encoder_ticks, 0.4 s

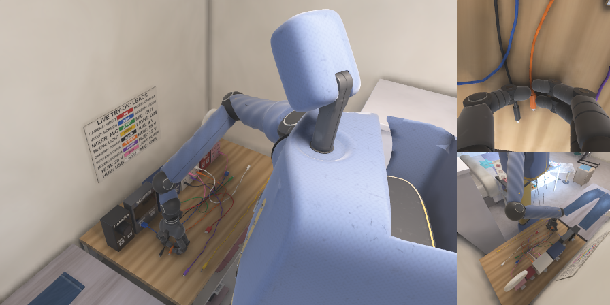R joints 57 53 -98 111 -61 -30 -31, 527 -294 1, 1 2 -100, -99 14 -1, 3, tips 0 -16 158, 15 6 159, -15 14 159. Torso joints 914. Base. Camera 96 514 1234, 19 -76 -61, -96 -28 4
2699,2656,929,3313,1353,1704,1693,3,0,-16,158,15,6,159,-15,14,159,914,0,0,2048

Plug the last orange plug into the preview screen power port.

2703,2660,931,3322,1346,1705,1699,0,0,-13,157,15,4,158,-15,11,159,914,0,0,2048
